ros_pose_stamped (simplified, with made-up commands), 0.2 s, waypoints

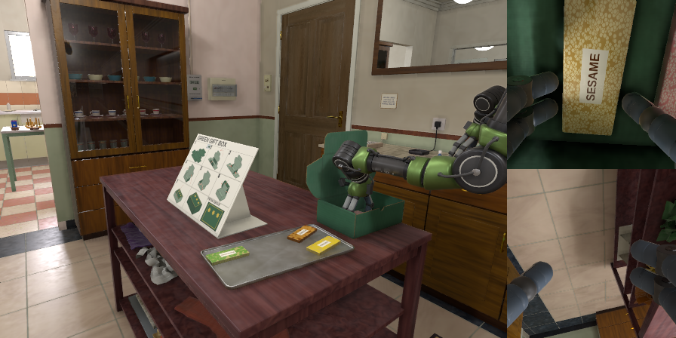R 436 -251 200, 35 17 -92, -6 98 16, 60, tips 0 -39 145, 12 38 147, -12 38 146. L 508 212 23, 0 0 -100, -3 -100 0, 49, tips 0 33 145, 12 -34 147, -12 -34 147. Base. Camera -120 1032 431, 82 -53 -24, -54 -84 1
right_pose: {position: {x: 0.4362, y: -0.2511, z: 0.2000}, orientation: {x: -0.017, y: 0.980, z: 0.086, w: 0.180}}
right_gripper: {position: 0.0603}
right_thumb: {thumb_x: 0.0000, thumb_y: -0.0394, thumb_z: 0.1454}
right_index: {index_x: 0.0115, index_y: 0.0382, index_z: 0.1470}
right_middle: {middle_x: -0.0115, middle_y: 0.0377, middle_z: 0.1464}
left_pose: {position: {x: 0.5084, y: 0.2115, z: 0.0227}, orientation: {x: 1.000, y: -0.013, z: -0.001, w: 0.002}}
left_gripper: {position: 0.0494}
left_thumb: {thumb_x: 0.0000, thumb_y: 0.0328, thumb_z: 0.1450}
left_index: {index_x: 0.0115, index_y: -0.0336, index_z: 0.1467}
left_middle: {middle_x: -0.0115, middle_y: -0.0339, middle_z: 0.1466}
base: {forward: 0.0000, left: 0.0000, turn_left: 0.000}

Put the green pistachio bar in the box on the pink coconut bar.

right_pose: {position: {x: 0.4362, y: -0.2509, z: 0.2000}, orientation: {x: -0.017, y: 0.980, z: 0.086, w: 0.181}}
right_gripper: {position: 0.0601}
right_thumb: {thumb_x: 0.0000, thumb_y: -0.0392, thumb_z: 0.1456}
right_index: {index_x: 0.0115, index_y: 0.0380, index_z: 0.1470}
right_middle: {middle_x: -0.0115, middle_y: 0.0379, middle_z: 0.1470}
left_pose: {position: {x: 0.5079, y: 0.2118, z: 0.0221}, orientation: {x: 1.000, y: -0.013, z: -0.001, w: 0.001}}
left_gripper: {position: 0.0584}
left_thumb: {thumb_x: 0.0000, thumb_y: 0.0375, thumb_z: 0.1450}
left_index: {index_x: 0.0115, index_y: -0.0380, index_z: 0.1467}
left_middle: {middle_x: -0.0115, middle_y: -0.0378, middle_z: 0.1466}
